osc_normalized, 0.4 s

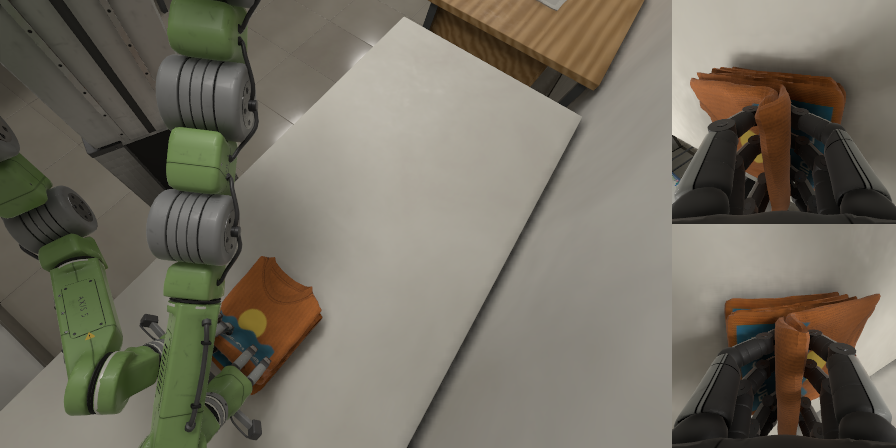R 394 -59 886, -10 46 -88, -35 81 46, 3, tips 18 -6 146, 18 13 147, -18 12 147, -18 -7 147. L 491 -24 885, -23 41 -88, 27 -84 -46, 3, tips 19 3 146, 18 -16 146, -18 -15 147, -18 4 146. Base. Camera 519 99 1622, -28 24 -93, 49 87 8

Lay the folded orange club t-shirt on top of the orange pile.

[0.006, -0.010, -0.003, 0.007, 0.000, 0.000, 1.00, 0.000, 0.000, 0.000, 0.000, 0.000, 0.000, 0.000, 0.000, 0.000, 0.000, 0.000, 0.000, 0.004, -0.015, -0.005, 0.000, 0.000, 0.000, 1.00, 0.000, 0.000, 0.000, 0.000, 0.000, 0.000, 0.000, 0.000, 0.000, 0.000, 0.000, 0.000, 0.000, 0.000, 0.000]
